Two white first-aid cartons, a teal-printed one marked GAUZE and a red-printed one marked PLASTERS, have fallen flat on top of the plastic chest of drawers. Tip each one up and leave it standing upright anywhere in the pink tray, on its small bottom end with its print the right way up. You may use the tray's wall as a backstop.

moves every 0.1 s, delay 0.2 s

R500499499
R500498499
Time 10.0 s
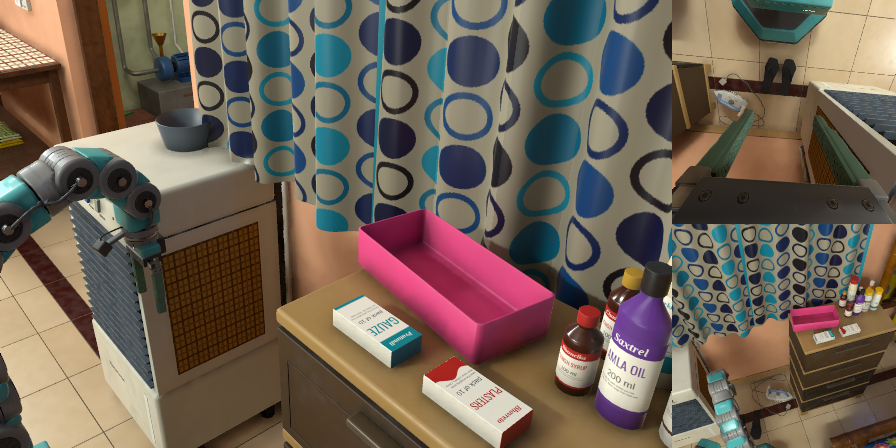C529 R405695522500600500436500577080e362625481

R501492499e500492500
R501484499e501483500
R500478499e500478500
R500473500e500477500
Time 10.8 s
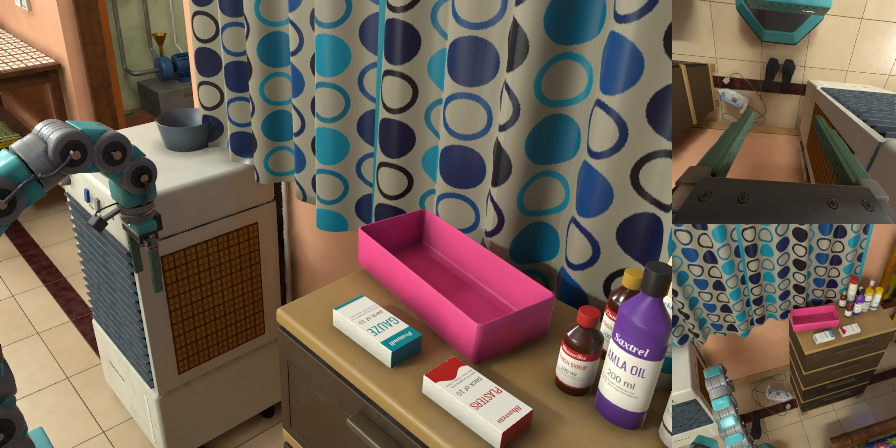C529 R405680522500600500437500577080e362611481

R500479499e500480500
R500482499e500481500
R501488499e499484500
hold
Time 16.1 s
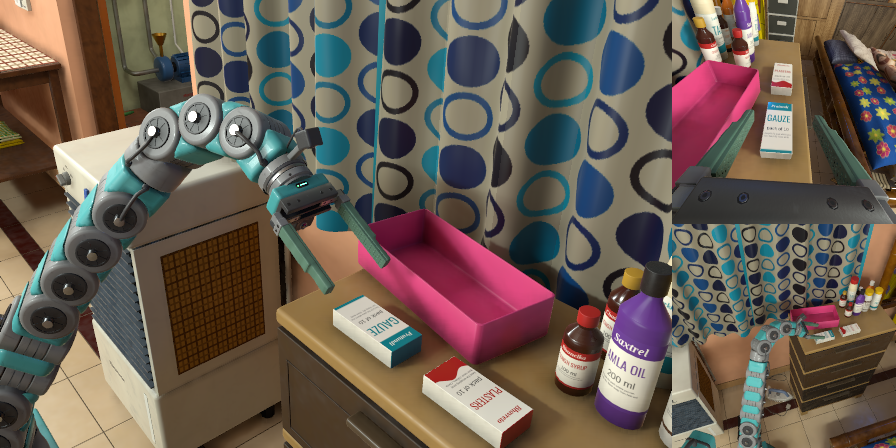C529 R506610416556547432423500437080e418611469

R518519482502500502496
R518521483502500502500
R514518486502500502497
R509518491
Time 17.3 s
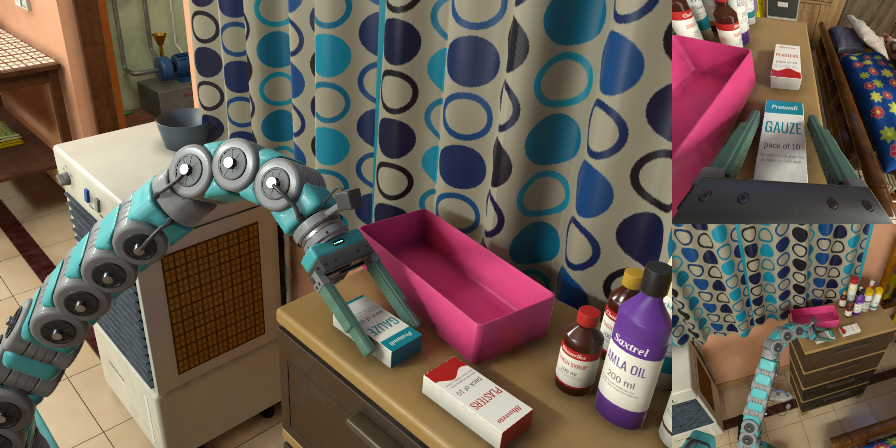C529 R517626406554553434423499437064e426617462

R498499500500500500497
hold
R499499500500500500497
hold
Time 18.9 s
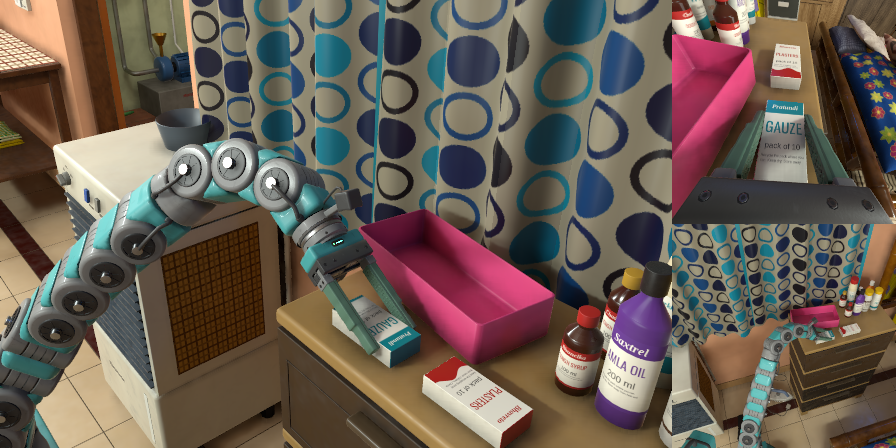C529 R517626406554553434423500437051e426617462

hold
R495495502
R490491504
R482487508500499500500
R476486513500498500500
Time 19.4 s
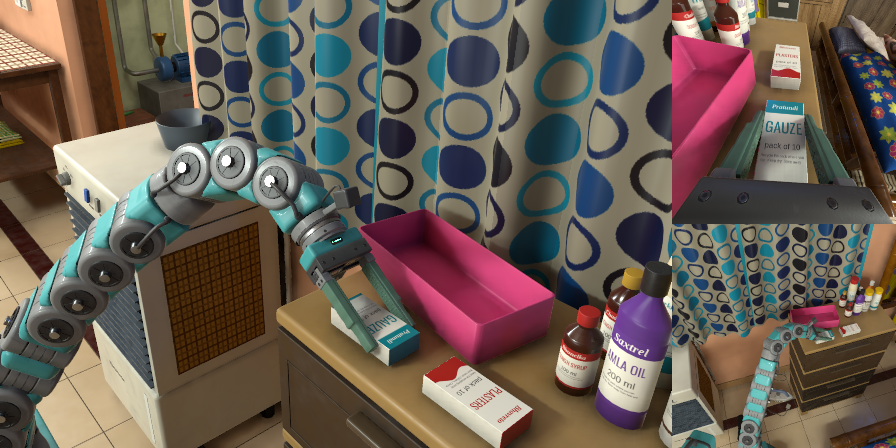C529 R515625407554552434423500437052e424616462

R470486516501495500500
R468492518501493501500
R465495519501491501500
R461498521502490501500e443481495
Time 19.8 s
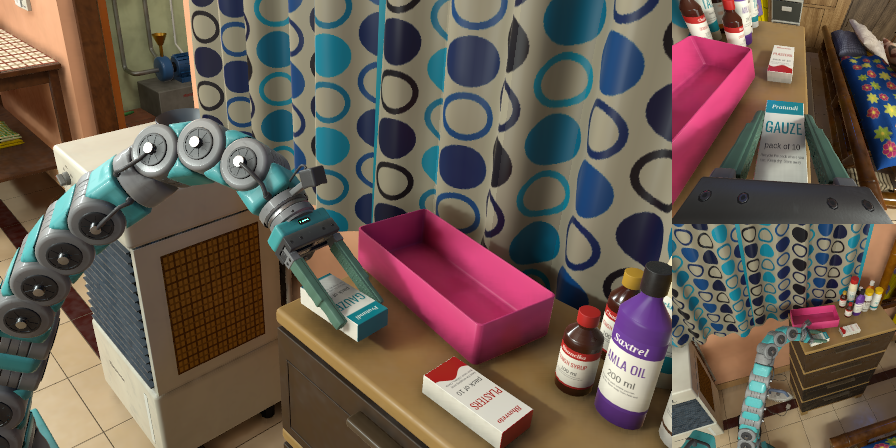C529 R503620413558552437427499432052e406607462

R459499522502490501500
R461501522502490501500
R465502521502492501500
R469504517501495501500
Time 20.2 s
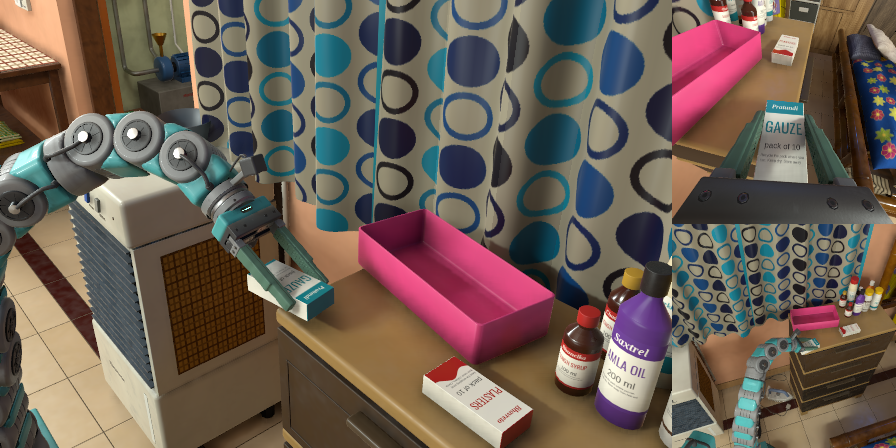C529 R486621423567552447438499422052e380600460

R477506512501498501500
R485503508
R493503505
hold
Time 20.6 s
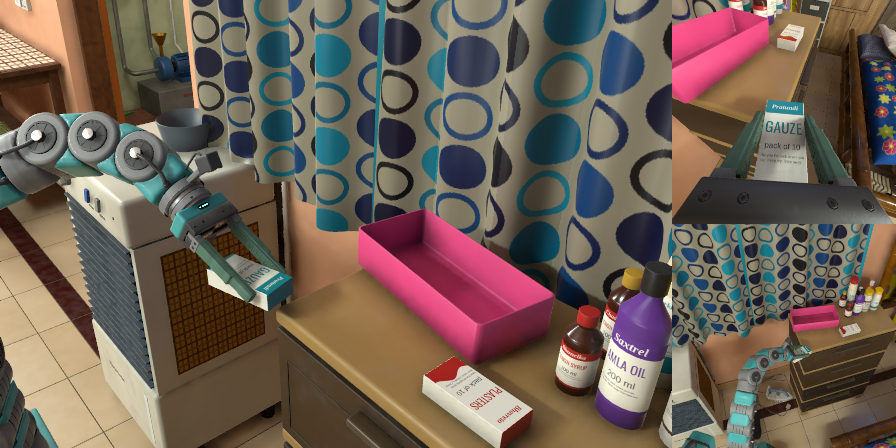C529 R475622429569552450441500419052e368599460

hold
hold
hold
hold
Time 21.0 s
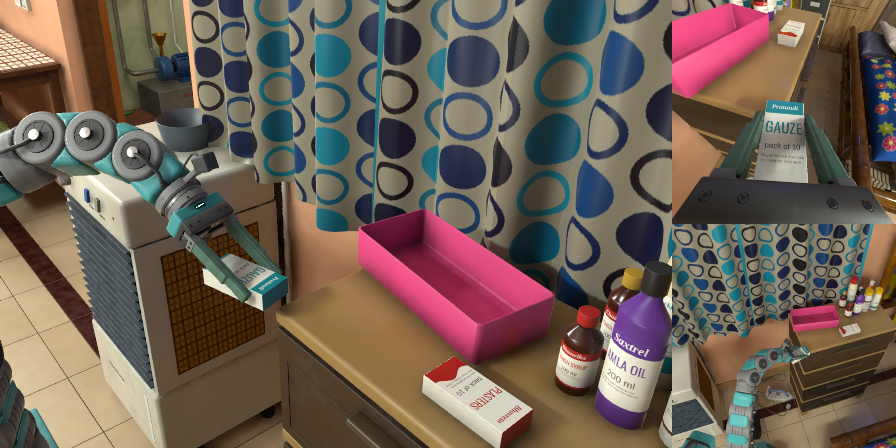C529 R475623429569553450441500419052e367599460

R501500499
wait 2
R500500500
R501503501
R501506501
R500508501501499502500
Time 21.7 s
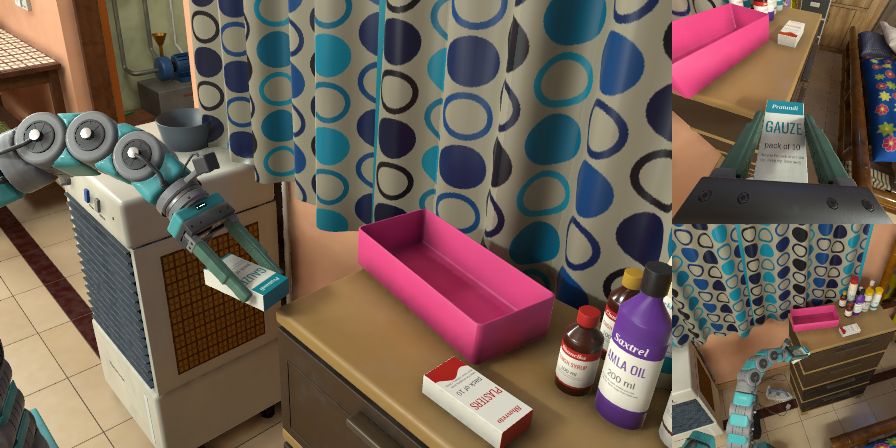C529 R475623429569553450441500419052e368599460

R500509502503499504500
R500509502505500507500
R499509501507500510500
R499511501508500512500
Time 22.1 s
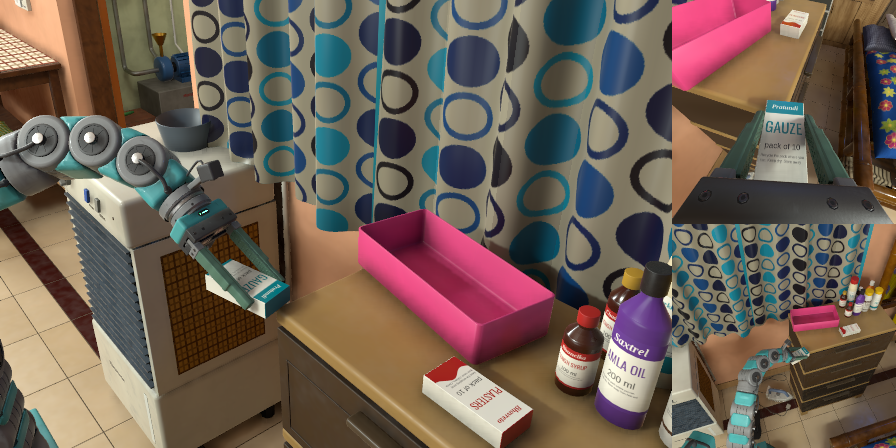C529 R475627430566558453442500419052e370599459

R500512501508500512500
R500513501507501510500
R500513500506501508500
R502511499503500505500
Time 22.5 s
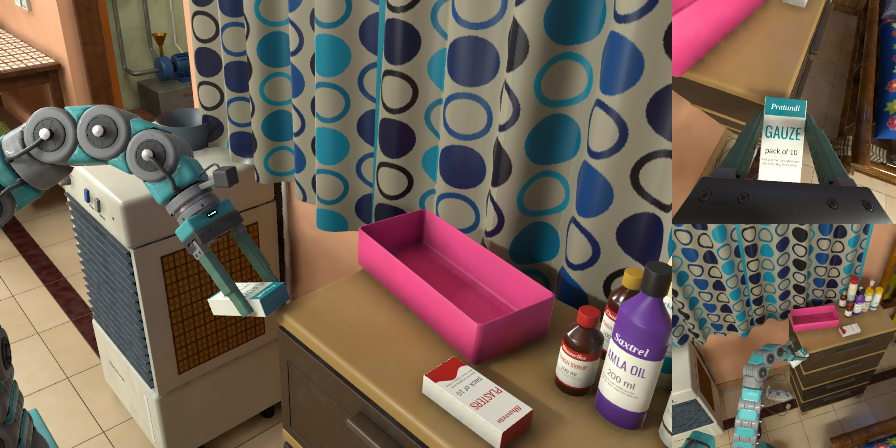C529 R474632431555573461442500419052e378599455

R502508498
R501505499
R501502499
hold
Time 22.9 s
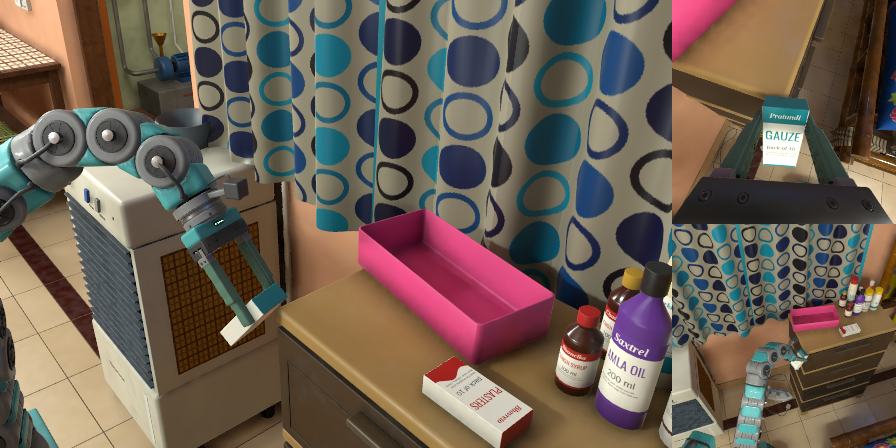C529 R475635431552577462442500419052e381599454

hold
R501501499
R501502499
R501503499
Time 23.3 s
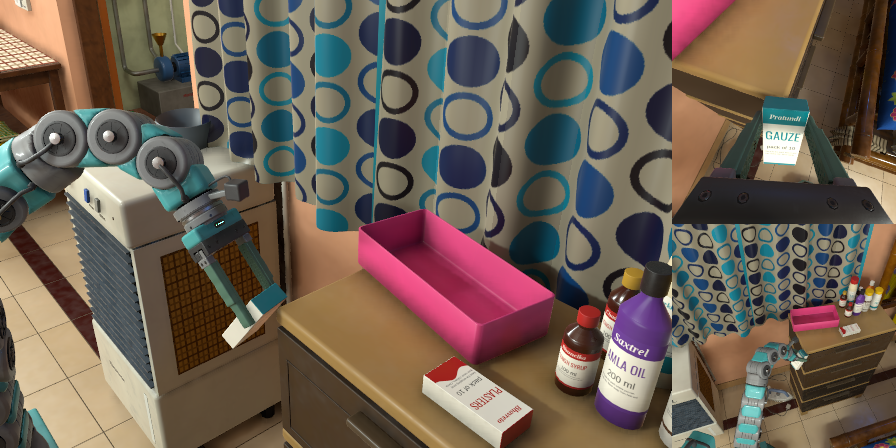C529 R475635431552577463442500419052e381599454

R502503498
hold
hold
R500499500
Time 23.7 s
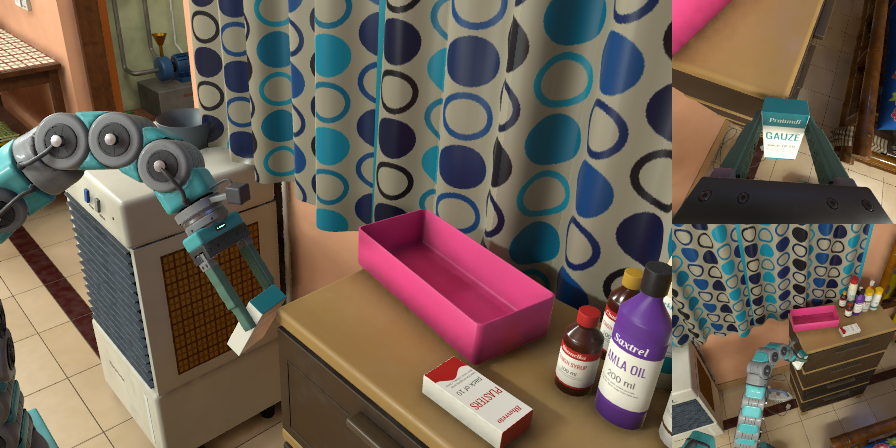C529 R475636430552577463442500419052e381600454

hold
R500499500
R498494501
R497486502500500499500
R495474503498500497500
R493465504496500495500
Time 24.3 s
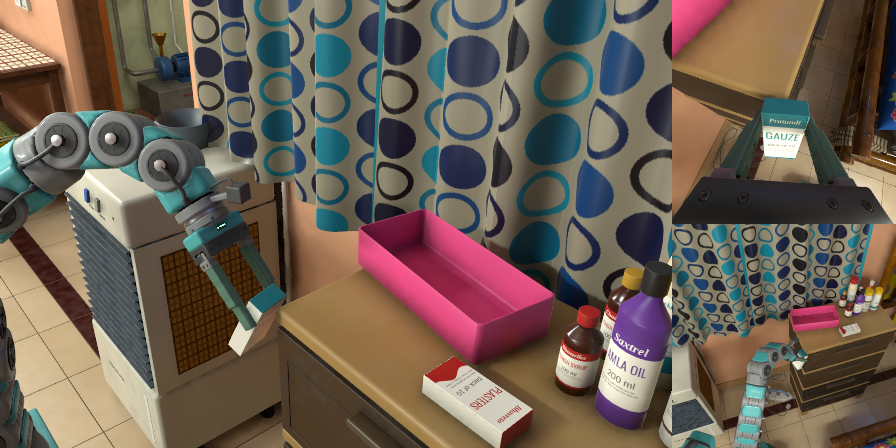C529 R475634431552577463442500419052e381599454

R492459505493500491500
R494456506491500487500
R500455506491498485500
R507455506491495485500
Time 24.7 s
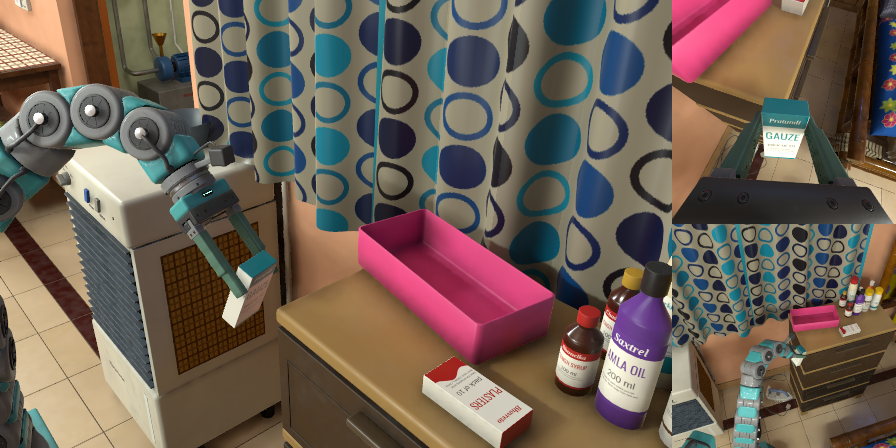C529 R472619433560568457442500419052e374596460

R516455508491492486500
R524458510492491487500
R534468511494491488500
R542480511495492490500
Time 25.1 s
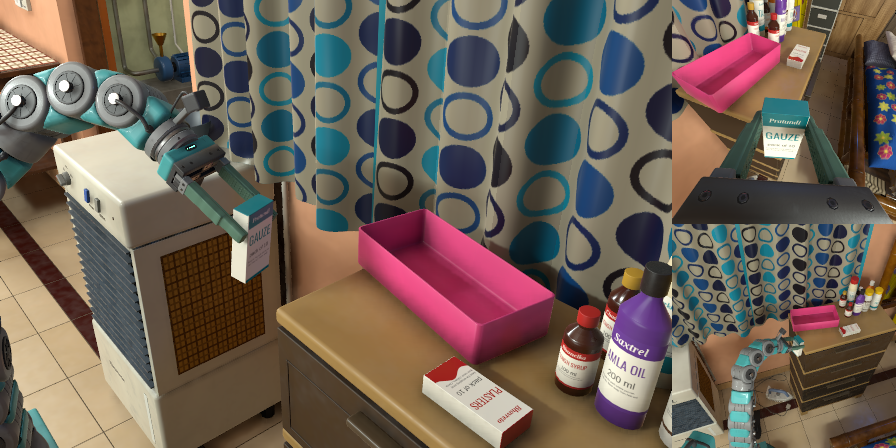C529 R476599436575548455449500414052e372595463

R549491511496493492500
R553497511497494494500
R555500512497495494500
R554500513497495493500
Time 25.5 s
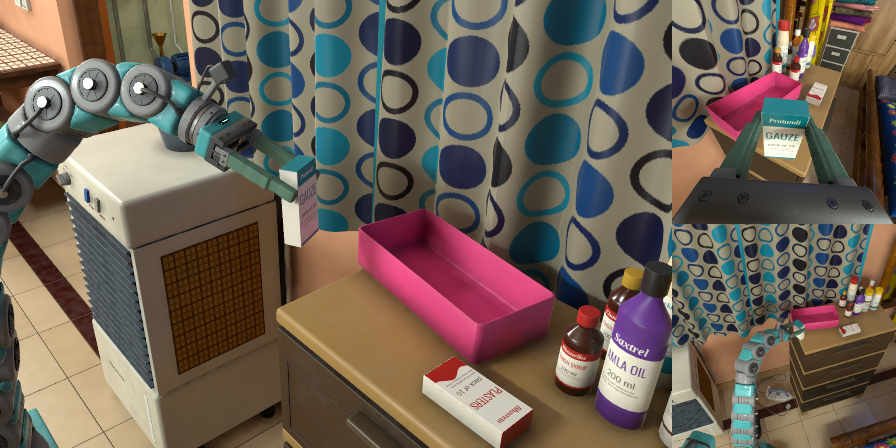C529 R495591441585536461458500409052e387598464

R552501512498495494500
R549505510499496496500
R540515506500497499500
R529524503501498503500
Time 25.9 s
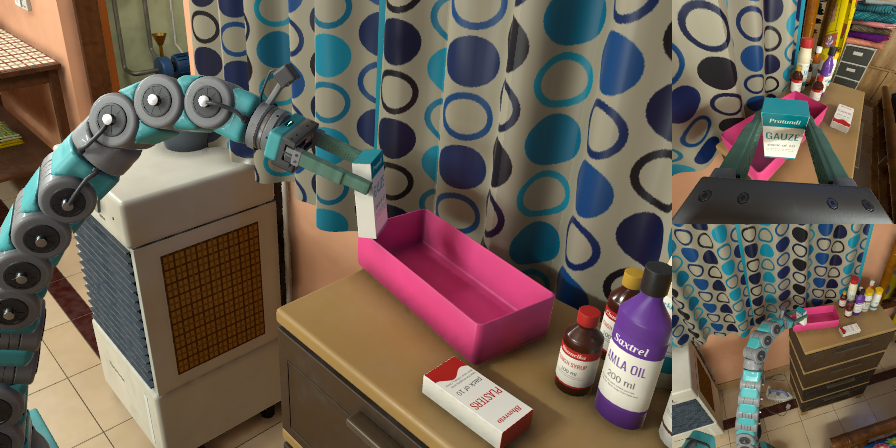C529 R518591447590530467465500406052e408606469

R519529500502499506500
R513532500502500507500
R506526498502500506500
R502518498
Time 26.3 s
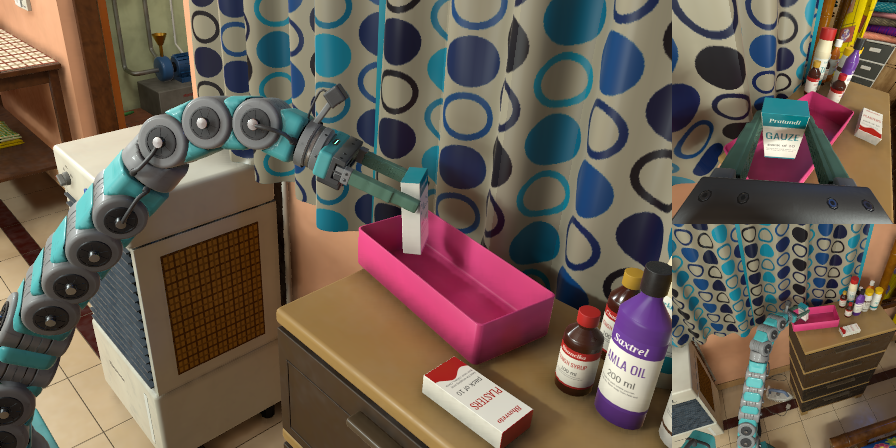C529 R531602448589535470467500405052e419613470

R500511499
R498505500500500501500
R499501501
R500500501
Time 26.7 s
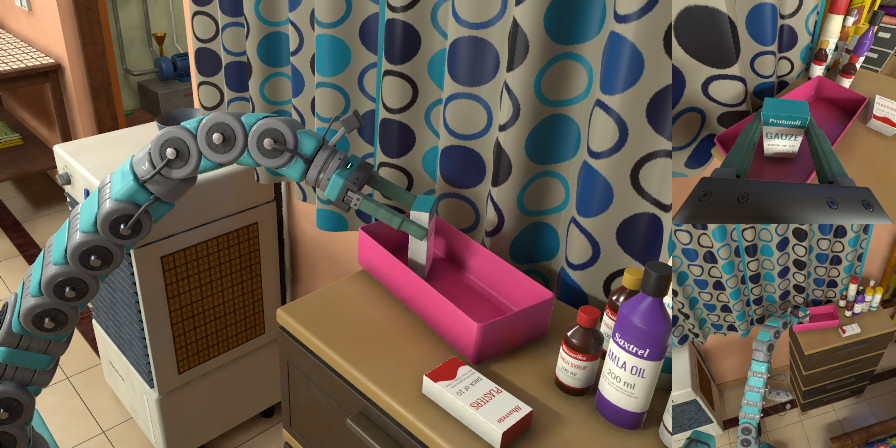C529 R532610448587539470467500405052e418612468

hold
hold
R499500499500500500517
hold
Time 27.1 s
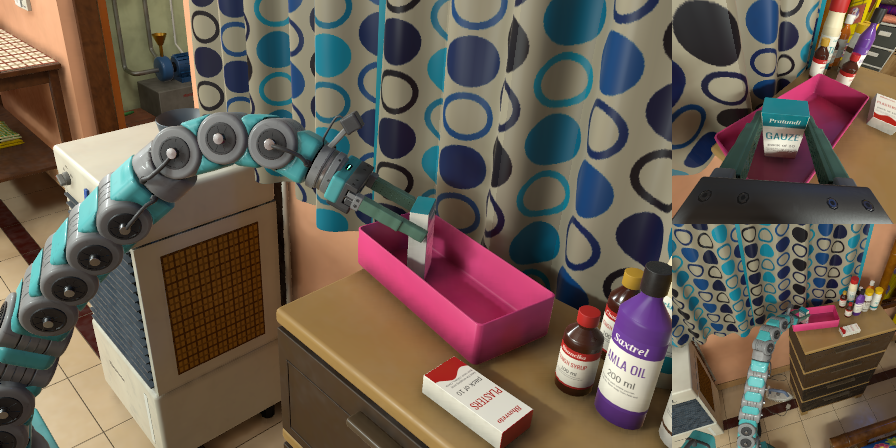C529 R532610448587540470467500405052e418612469

hold
hold
hold
hold
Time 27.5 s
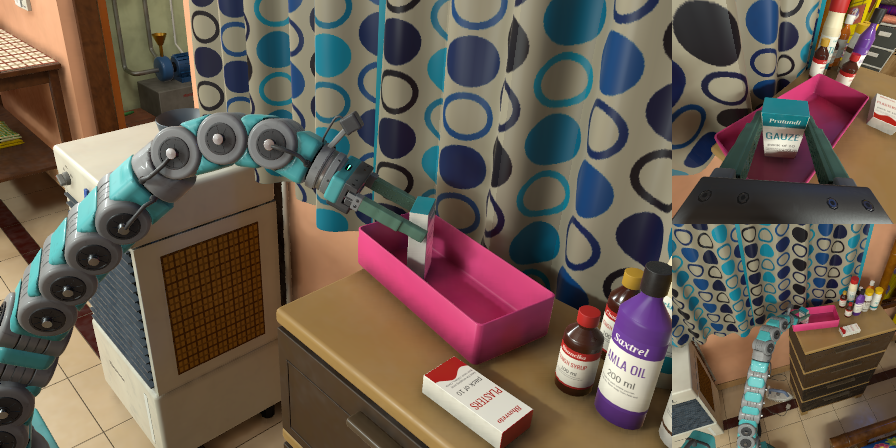C529 R532610448587540470467500405056e418612468

hold
hold
hold
R499499500
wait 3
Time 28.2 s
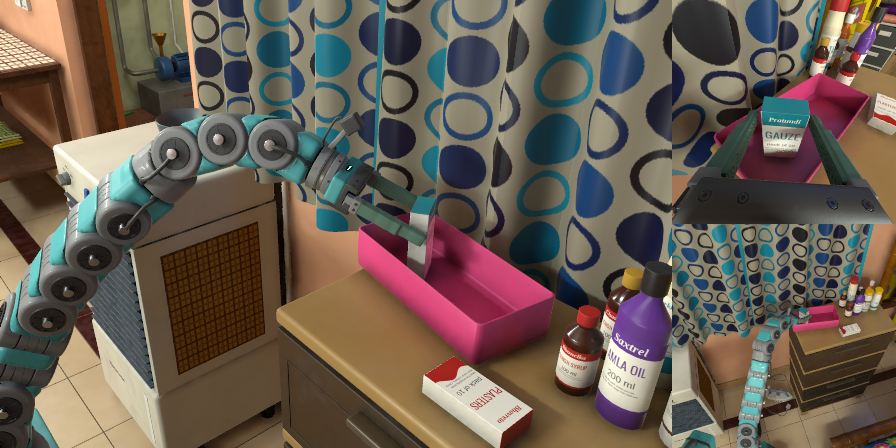C529 R532610448587540470467500405069e418612468

hold
R498498499
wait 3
R494496502
R487492504
R479485506
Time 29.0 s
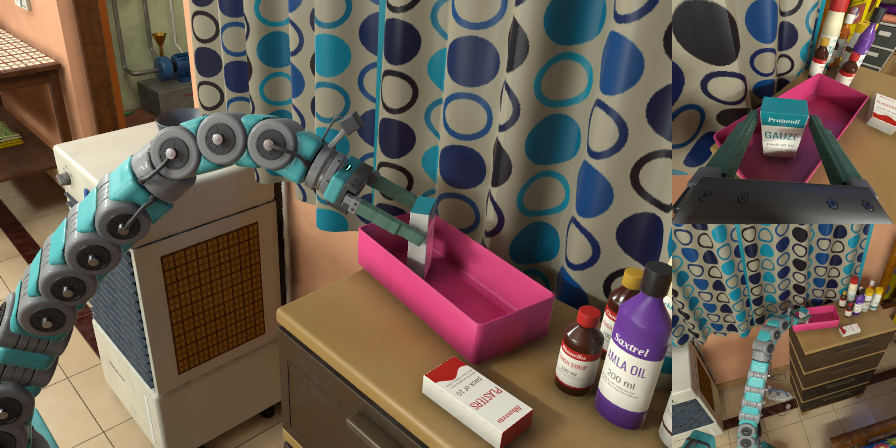C529 R532610448587540470467500405069e417612468

R474479508
R476472507
R480469504500501500512
R488474494500502499500e512504509
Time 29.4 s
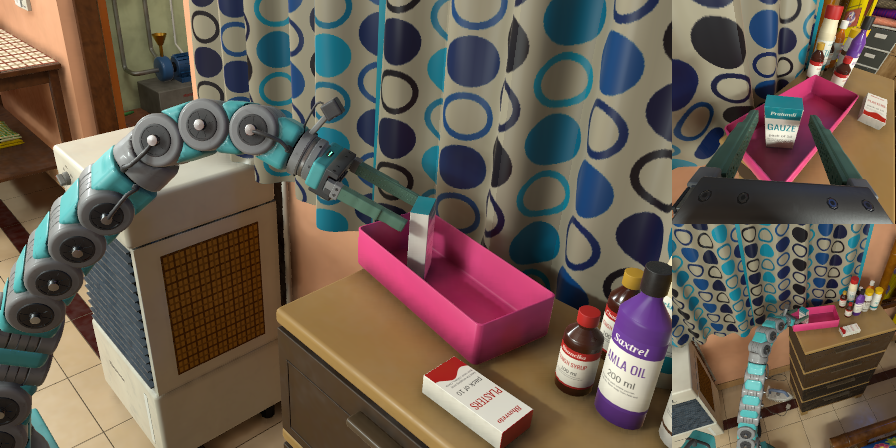C529 R523603451587539470467500405069e410607470

R495484481499504499500e515506499
R503497465499506498500
R508507456498507497500
R510513450498508497500
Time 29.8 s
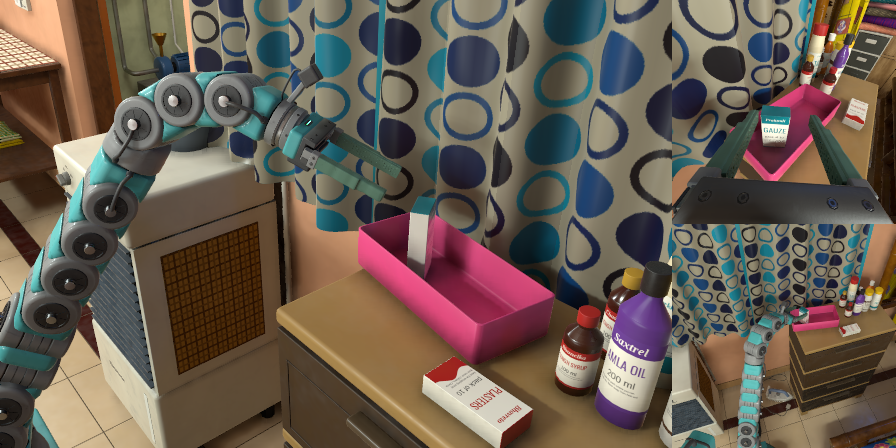C529 R519594446586538466463500407077e414608470

R511514449498509497500
R512516448499509497500
R511516448499508497500
R510516448498508497500
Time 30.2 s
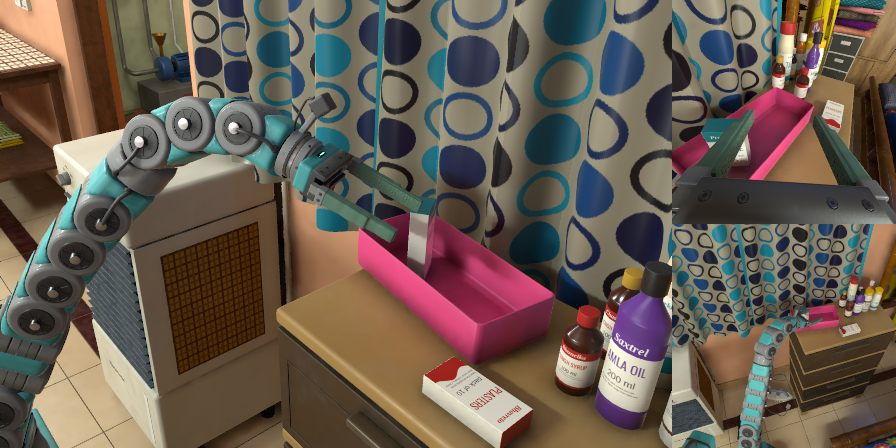C529 R524599425583533454452499412080e416610460

R510515449498509496500
R510514450498509496500
R510513451498508496500
R507511459498506497500
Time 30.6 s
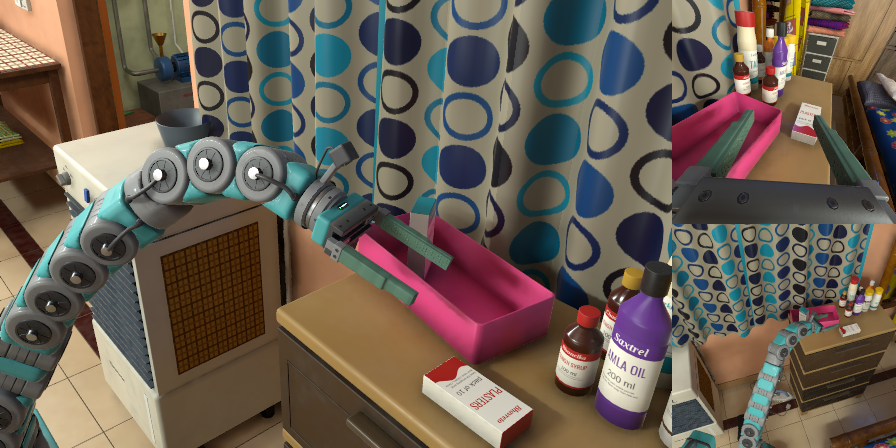C529 R529607401577529443441500419080e423615451

R504507472498505498500
R502503485
R500500494
hold
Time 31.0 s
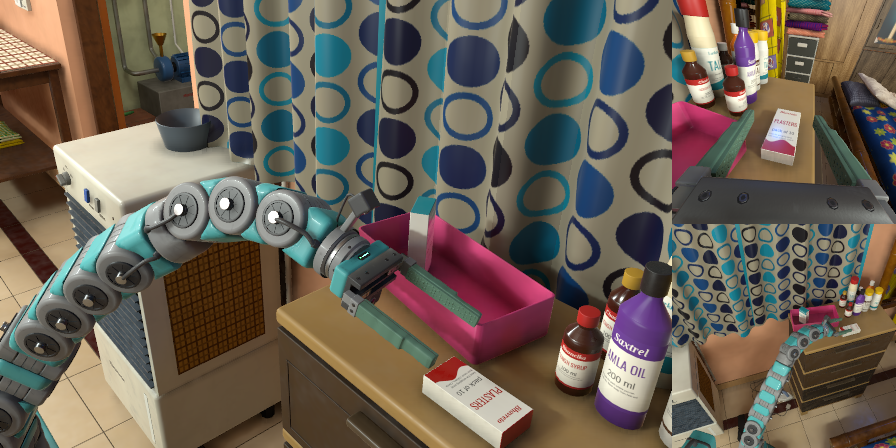C529 R532612386573525436434500425080e428620446

hold
hold
hold
R502501497500500500497
R507505493501500500500
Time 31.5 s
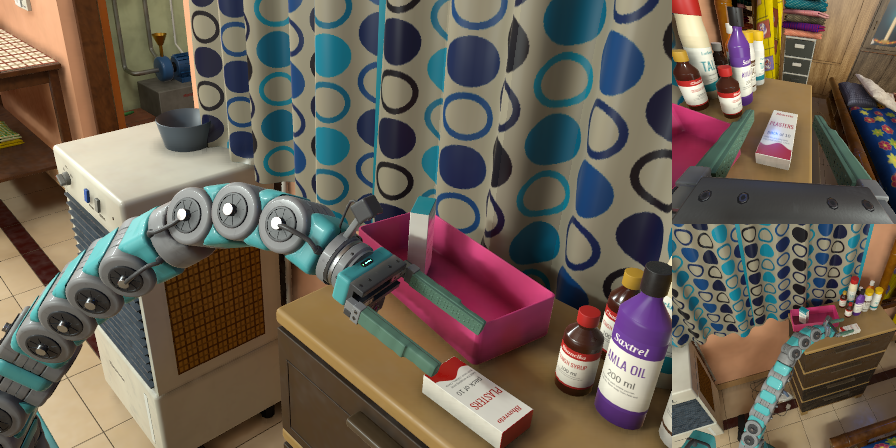C529 R532612385573525436434500425080e428620446

R514510488
R518514485501501501496e531525490
R518516485e528524488
R514517487500500500497e517516489
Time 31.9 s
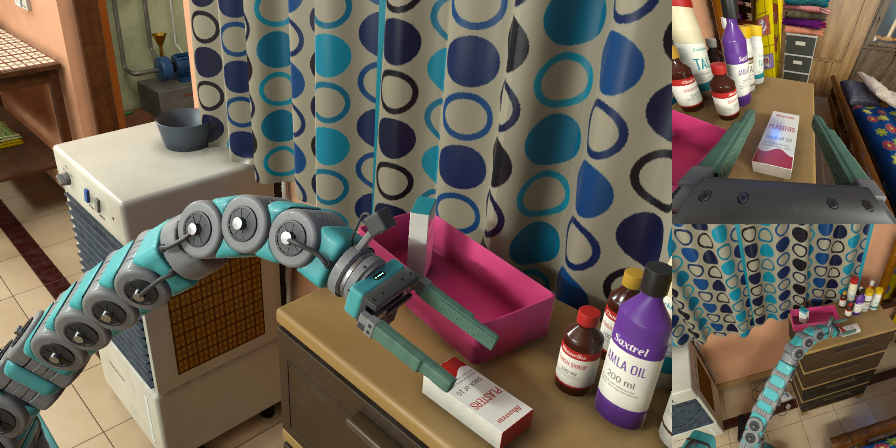C529 R538616380572527436433500425076e437628443

R508514492500500500500e504506492
R504513496500500500497e497499496
R501510498e495497498
R500505501500499500497e496499500
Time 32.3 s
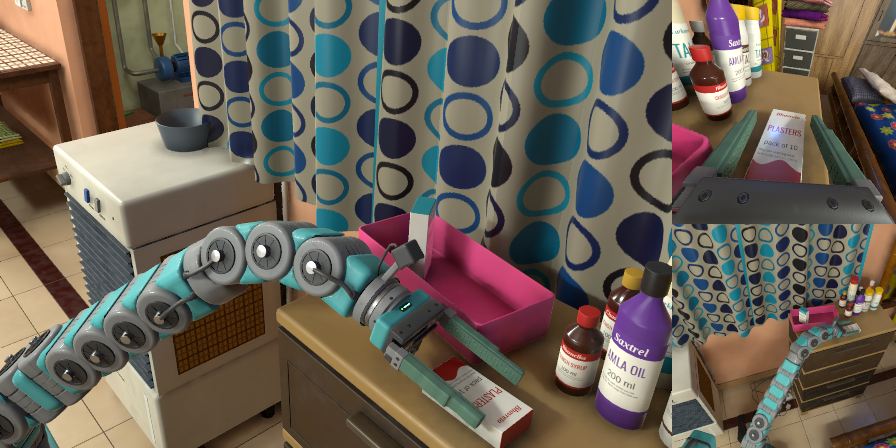C529 R543624376571527436433500426070e441631439

R499503499e499500499
R499501500500500500497e500500499
R498499500
R498499500501500500497
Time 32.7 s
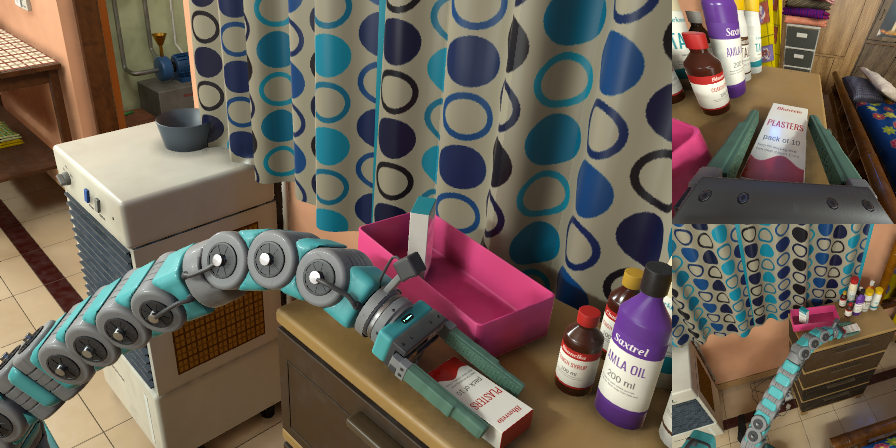C529 R543626376572527436433500425064e440631439

hold
R499499500500500500497
hold
R498498500500500499497
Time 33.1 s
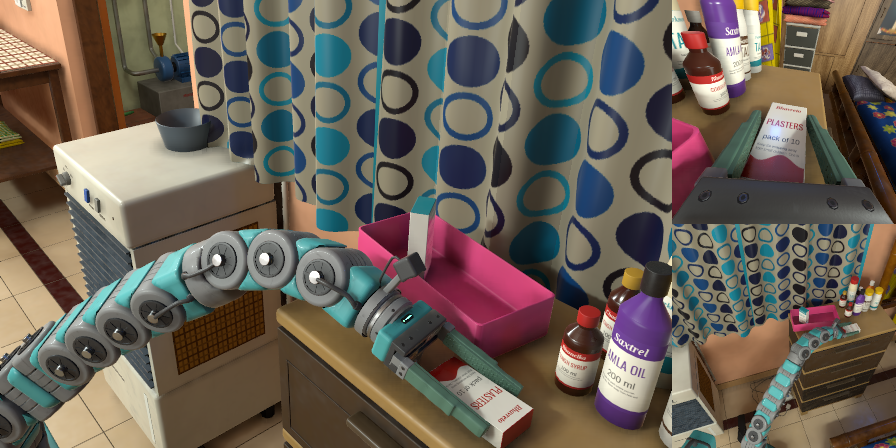C529 R543626376572528436433500425058e440631439

hold
R498499500500500500497
R499500500
R499499500500500500497
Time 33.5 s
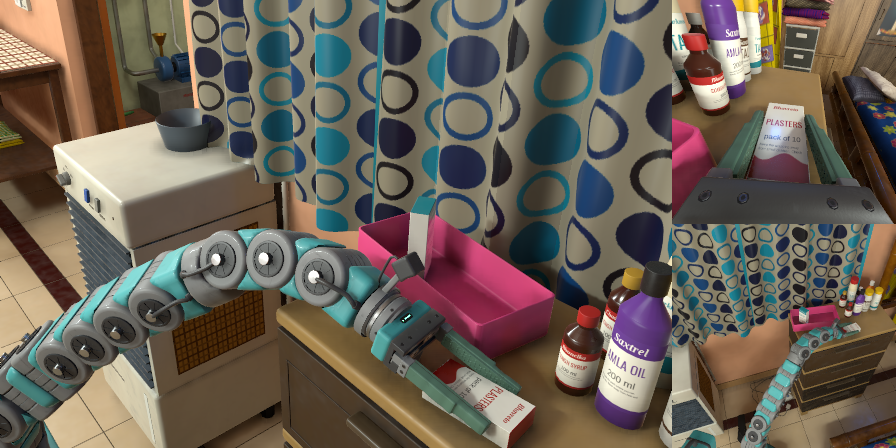C529 R543626376572527436433501425052e439630439

hold
hold
R499499500500500500496
R499499500500500500509
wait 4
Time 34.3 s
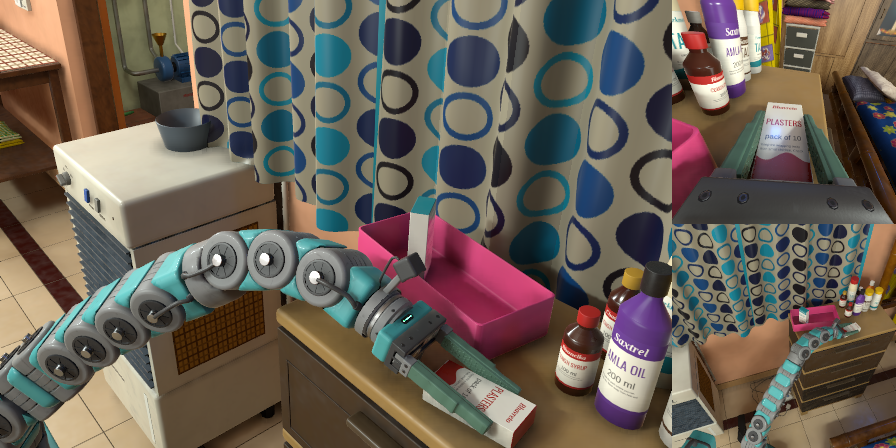C529 R543626376572527436434500425051e440631439

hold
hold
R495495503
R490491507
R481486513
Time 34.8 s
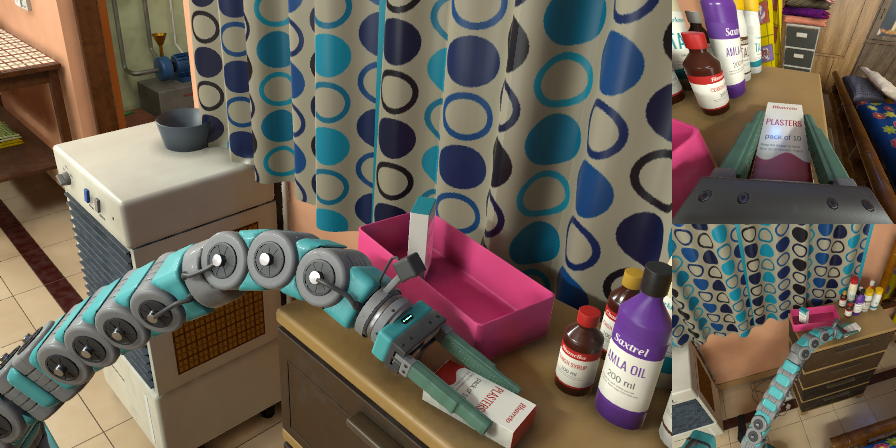C529 R543625376572527436433500425052e439630439

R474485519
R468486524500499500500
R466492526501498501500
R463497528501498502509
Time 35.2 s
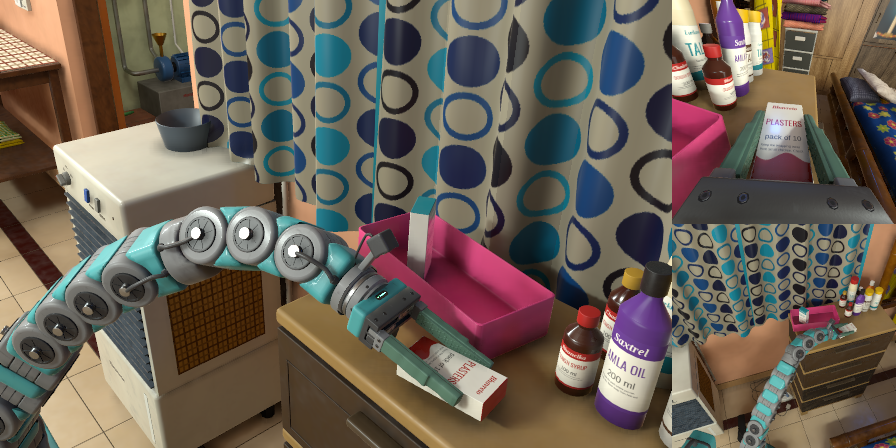C529 R533620384572526436434500425052e425619445

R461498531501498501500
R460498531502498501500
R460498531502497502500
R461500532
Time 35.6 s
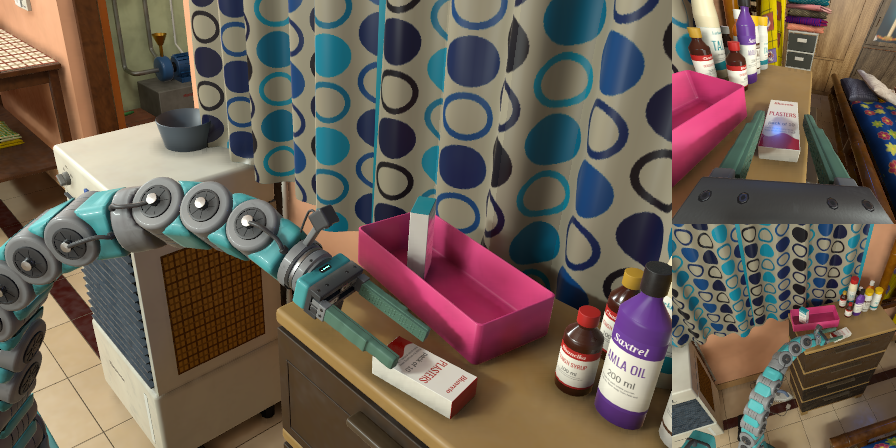C529 R516619397574525438436500423052e405610453

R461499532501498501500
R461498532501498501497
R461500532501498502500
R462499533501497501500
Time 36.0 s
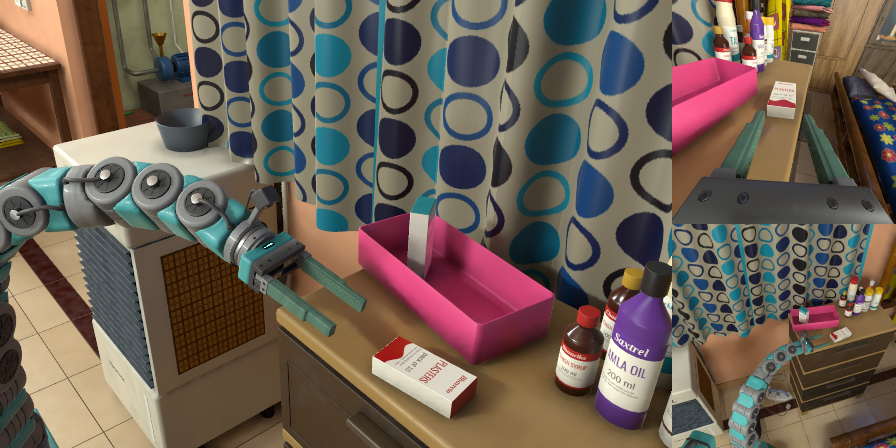C529 R499620411576526441439500421051e385606464

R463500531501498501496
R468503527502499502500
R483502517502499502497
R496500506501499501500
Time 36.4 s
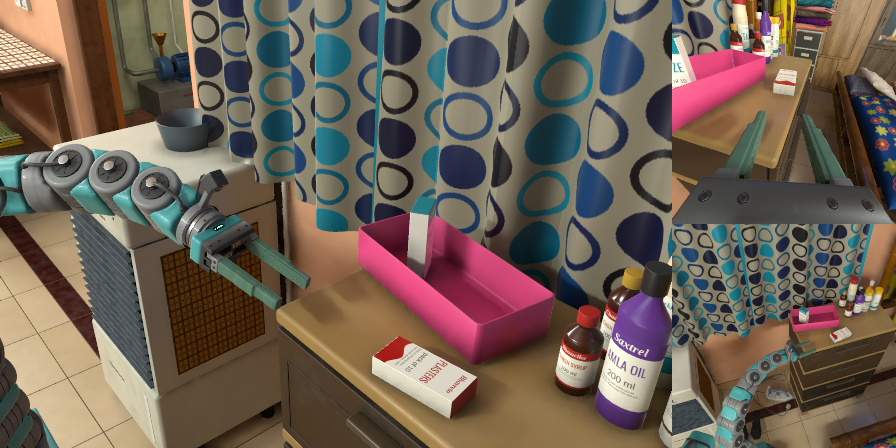C529 R482620424578526443441500419047e367605472

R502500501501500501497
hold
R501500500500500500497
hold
